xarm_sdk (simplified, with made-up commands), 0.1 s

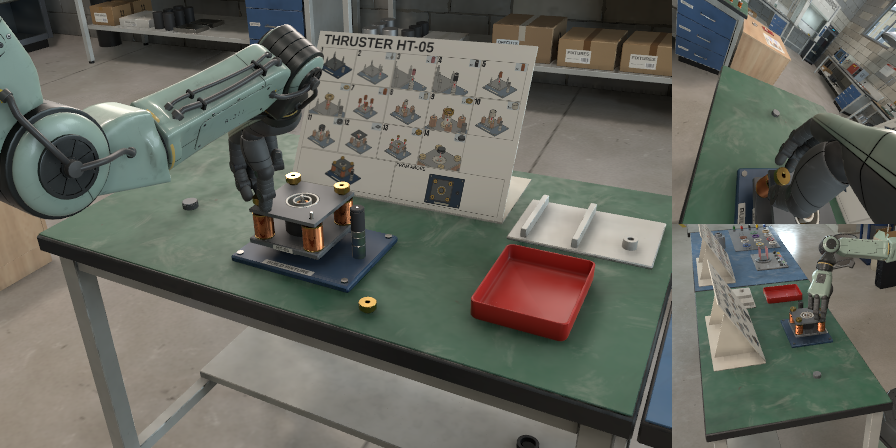R 588 183 112, 1 0 -100, 31 95 0, 29, tips 20 32 148, 30 81 150, 9 81 150, -13 49 79. Base. Camera 18 -589 565, 60 64 -47, 71 -71 -5
arm.set_servo_cartesian([587.8, 182.7, 111.9, 180.0, 0.5, 161.8])
arm.set_gripper_position(216)
arm.move_thumb(19.7, 32.3, 148.5)
arm.move_index(30.4, 80.5, 149.6)
arm.move_middle(8.5, 80.8, 149.8)
arm.move_ring(-13.3, 48.6, 79.3)
base.move(0.0, 0.0, 0.0)

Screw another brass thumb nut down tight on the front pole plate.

arm.set_servo_cartesian([589.1, 182.0, 112.5, 179.9, 0.0, 181.7])
arm.set_gripper_position(212)
arm.move_thumb(19.7, 32.4, 148.5)
arm.move_index(30.4, 80.6, 149.6)
arm.move_middle(8.0, 80.6, 149.8)
arm.move_ring(-13.3, 48.6, 79.4)
base.move(-0.1, 0.0, 0.0)
